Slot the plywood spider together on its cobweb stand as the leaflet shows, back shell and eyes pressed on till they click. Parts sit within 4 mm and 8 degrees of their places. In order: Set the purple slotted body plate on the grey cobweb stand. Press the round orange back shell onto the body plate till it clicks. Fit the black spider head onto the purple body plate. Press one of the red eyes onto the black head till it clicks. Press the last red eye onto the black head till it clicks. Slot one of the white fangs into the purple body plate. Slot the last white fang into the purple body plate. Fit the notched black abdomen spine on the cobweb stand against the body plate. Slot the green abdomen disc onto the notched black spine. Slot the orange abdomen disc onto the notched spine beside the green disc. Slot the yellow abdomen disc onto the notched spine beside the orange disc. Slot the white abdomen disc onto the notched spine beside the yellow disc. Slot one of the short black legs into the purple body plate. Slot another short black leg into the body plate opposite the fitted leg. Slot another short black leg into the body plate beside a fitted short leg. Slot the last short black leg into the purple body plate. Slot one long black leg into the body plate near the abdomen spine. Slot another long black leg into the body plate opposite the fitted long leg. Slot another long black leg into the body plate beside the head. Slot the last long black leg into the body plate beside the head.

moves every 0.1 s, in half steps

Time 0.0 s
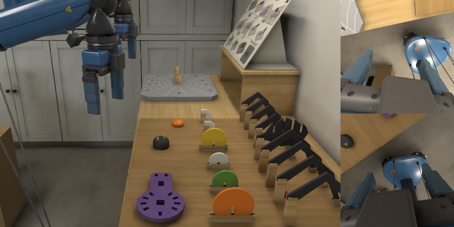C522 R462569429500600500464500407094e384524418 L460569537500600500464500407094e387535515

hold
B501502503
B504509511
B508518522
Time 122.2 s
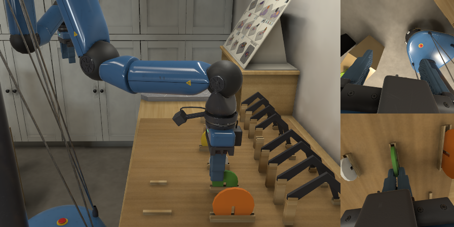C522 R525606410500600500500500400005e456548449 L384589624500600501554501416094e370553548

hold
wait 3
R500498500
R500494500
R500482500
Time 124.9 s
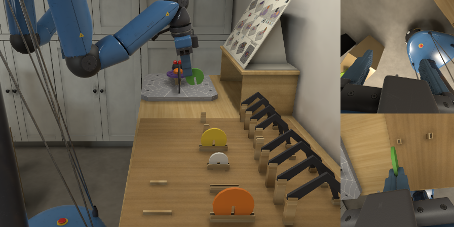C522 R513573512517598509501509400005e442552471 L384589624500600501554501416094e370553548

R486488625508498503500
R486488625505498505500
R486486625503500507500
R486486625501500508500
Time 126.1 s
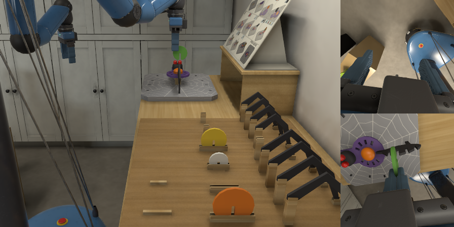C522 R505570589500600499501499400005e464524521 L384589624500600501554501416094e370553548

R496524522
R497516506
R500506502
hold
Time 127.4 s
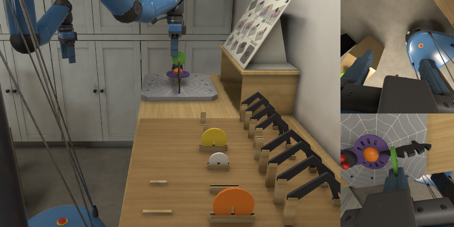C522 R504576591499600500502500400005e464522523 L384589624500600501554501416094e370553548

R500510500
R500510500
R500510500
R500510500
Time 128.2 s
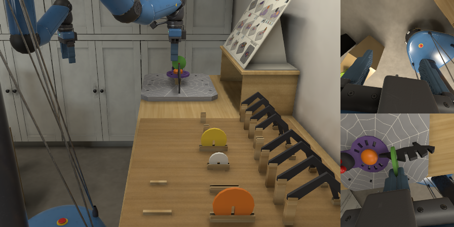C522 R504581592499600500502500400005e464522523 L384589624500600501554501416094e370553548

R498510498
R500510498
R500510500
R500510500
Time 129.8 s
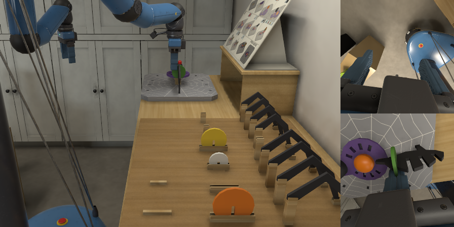C522 R504591591499600500502500400005e464522523 L384589624500600501554501416094e370553548

R500508500
hold
hold
hold
R500502500500500500510
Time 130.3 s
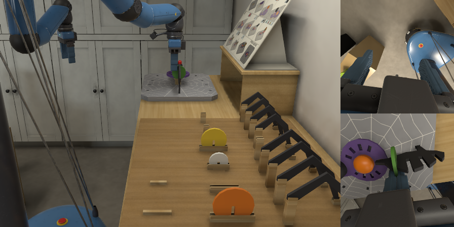C522 R504591592500600500502500400005e464521524 L384589624500600501554501416094e370553548

R502500500500500500508
hold
hold
hold
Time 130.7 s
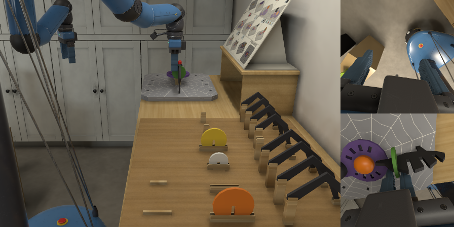C522 R505592592500600500502500400013e464521524 L384589624500600501554501416094e370553548

hold
R500496500
R500494500
R500480500
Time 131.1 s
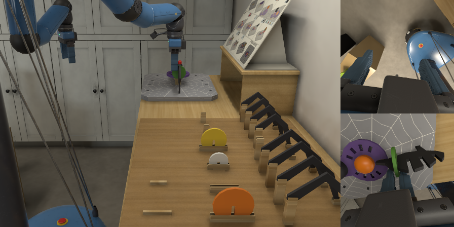C522 R505591592500600500502500400013e464521523 L384589624500600501554501416094e370553548

R500464498
R499440494
R499424484
R498428463
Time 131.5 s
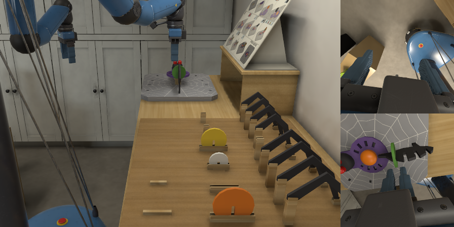C522 R505579590500600500502500400013e463524521 L384589624500600501554501416094e370553548

R498442441500500500500
R499466416505500497500
R498486396507500493500
R497502382510500492500
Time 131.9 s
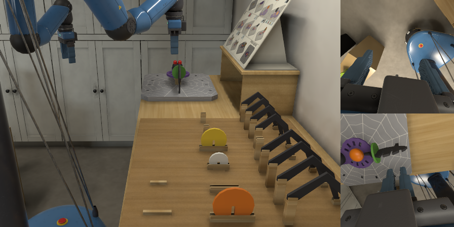C522 R504570576502600503502503400013e459536508 L384589624500600501554501416094e370553548

R498510376512500490500
R498514374510502490500
R496514373506502491500
R496514373501500492500
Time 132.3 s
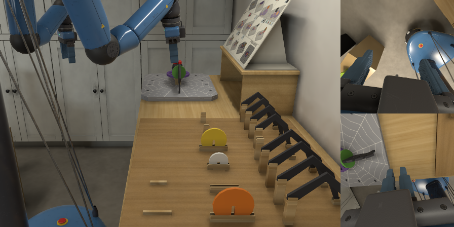C522 R504572545511599513502512401013e448548485 L384589624500600501554501416094e370553548

R498514374499500494500
R500514376497502495500
R500514374494502497500
R502514374492502499500
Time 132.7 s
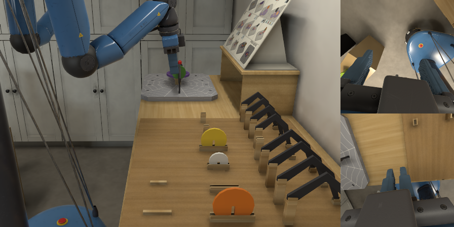C522 R503575518514598512502511401013e436552469 L384589624500600501554501416094e370553548

R506512375492502499500
R510512374490500500500
R514514375490500500500
R518514375489502502500
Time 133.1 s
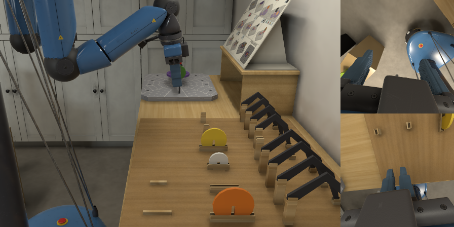C522 R505577494514599507502507400013e428553464 L384589624500600501554501416094e370553548

R522512376491502503500
R526514377491502503500
R530514377491502503500
R534512378493502505500
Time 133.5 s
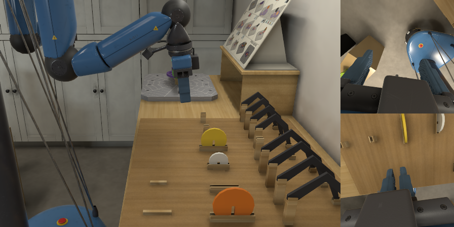C522 R511580463512599501500501400013e430553464 L384589624500600501554501416094e370553548

R536512376493500505500
R538512377495500507500
R540512379497502508500
R540512379498502510500
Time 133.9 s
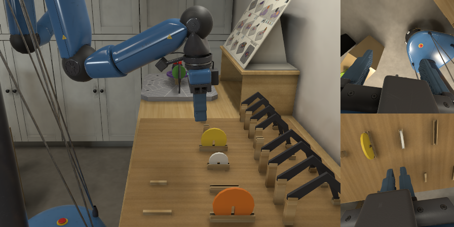C522 R519583437507600499500499400013e443552460 L384589624500600501554501416094e370553548

R538512379500500510500
R538510379501500508500
R538510379501500506500
R538512381
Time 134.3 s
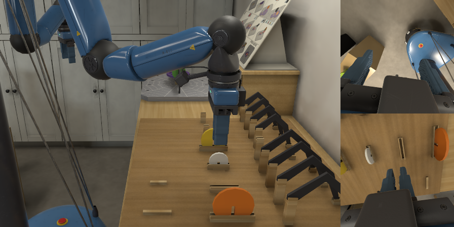C522 R527585411500600501500501400013e459546448 L384589624500600501554501416094e370553548

R535512384
R530514402498502500500
R524514421
R515516448
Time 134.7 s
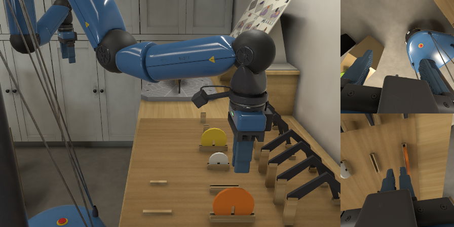C522 R534589389500600501499501400013e469538435 L384589624500600501554501416094e370553548

R509514471
R504508487
hold
hold
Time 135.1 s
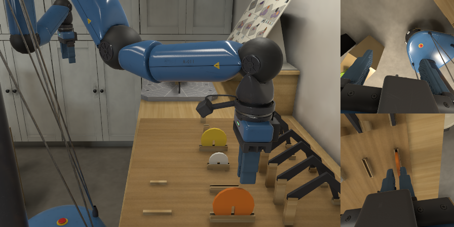C522 R535591385500600500499500400013e471536433 L384589624500600501554501416094e370553548

R500500500
R500504500500500500507
R500516500
R500530498
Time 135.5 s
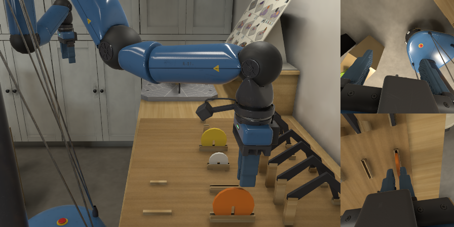C522 R535592385500600500499500400013e471537433 L384589624500600501554501416094e370553548

R498538498500498500500
R498536500
R498528500
R500518500
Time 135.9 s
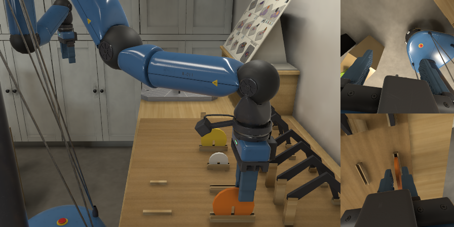C522 R535601385500600500500500400020e471536433 L384589624500600501554501416094e370553548

R500510500
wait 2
R500498500
R500498500500500500480
hold
R500500500
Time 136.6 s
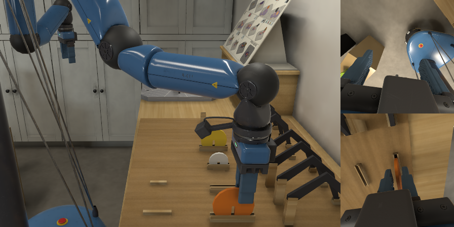C522 R535601385500600500500500400020e471536433 L384589624500600501554501416094e370553548

hold
hold
hold
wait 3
R500498500
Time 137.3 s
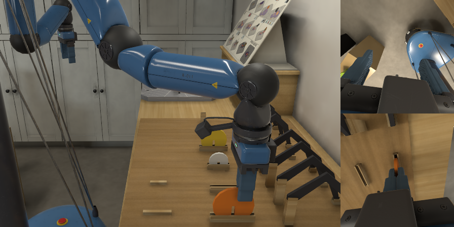C522 R535601385500600500500500400005e471536433 L384589624500600501554501416094e370553548

R500494500
R500480500
R500464502
R498440512
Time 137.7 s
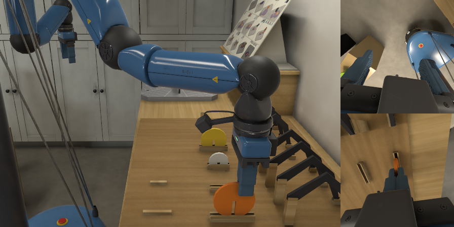C522 R535597385500600500500500400005e471537433 L384589624500600501554501416094e370553548

R495422526
R494426548
R493440572500500500500
R491456594499500496500
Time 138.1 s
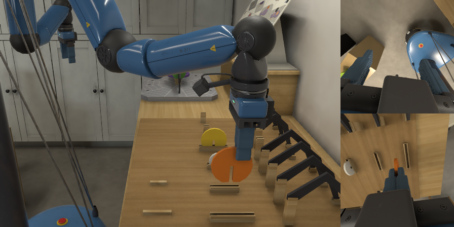C522 R534583393501600500500500400005e468540438 L384589624500600501554501416094e370553548

R488468610496500491500
R487480620496500487500
R488486626497500485500
R488490626498498487500
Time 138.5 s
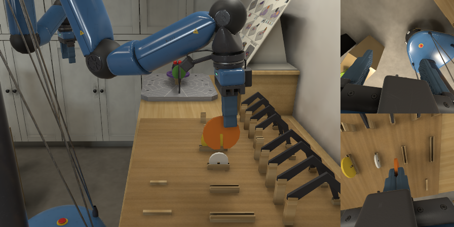C522 R531576421510599495500495400005e457548452 L384589624500600501554501416094e370553548

R486492625502498490500
R486494625505500493500
R488494626505500493500
R488492626507500493500
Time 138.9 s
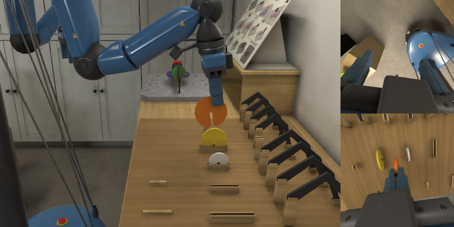C522 R528574448517599497500497400005e447551461 L384589624500600501554501416094e370553548

R488490626507498495500
R488492626509498496500
R488492626509500497500
R486492625510498500500
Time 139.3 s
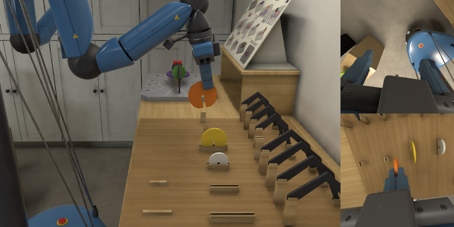C522 R526572476520598502500502400005e443552466 L384589624500600501554501416094e370553548

R488492626510498500500
R488492626510500500500
R488490626510498502500
R488490626508498503500
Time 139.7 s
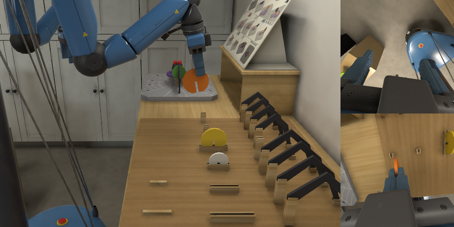C522 R523570503520598508502508400005e446551471 L384589624500600501554501416094e370553548

R487492628508498503500
R487492628505498505500
R486490625505500507500
R486490625503500509500
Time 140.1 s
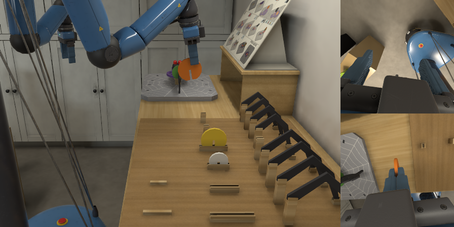C522 R520568531516598511502511401005e453548482 L384589624500600501554501416094e370553548

R487490628500500510500
R487490628496500511500
R488492626492498513500
R486492622487498514500
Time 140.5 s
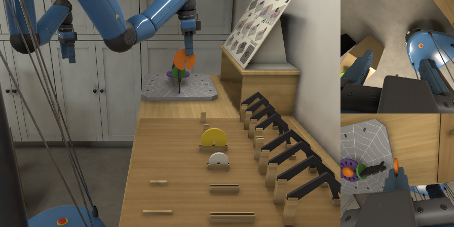C522 R517567559508599507501507400005e462539500 L384589624500600501554501416094e370553548

R487492616485500516500
R488496601490500510500
R489500585497500504500
R491506559
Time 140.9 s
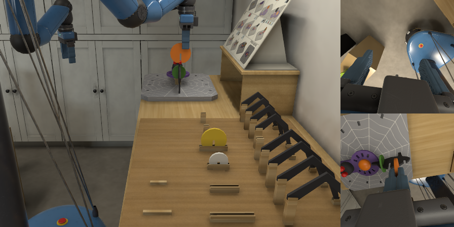C522 R515566581500600499501499400005e469524518 L384589624500600501554501416094e370553548

R496508534
R499506516
hold
hold
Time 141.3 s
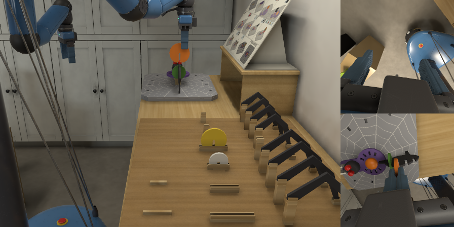C522 R515567586500600500501500400005e469521521 L384589624500600501554501416094e370553548

hold
R498504500
R498508500
R500510500
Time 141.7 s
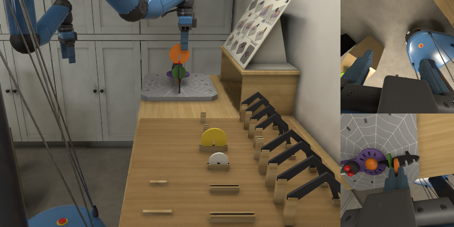C522 R514569586500600500501500400005e469521521 L384589624500600501554501416094e370553548

R500510500502500500500
R500510500
R500510498
R500510498
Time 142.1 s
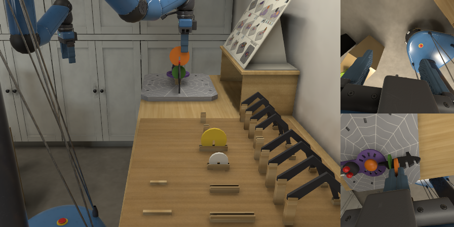C522 R514571586500600501501501400005e469522520 L384589624500600501554501416094e370553548

R500510500
R500510500
R500510500
R500510500
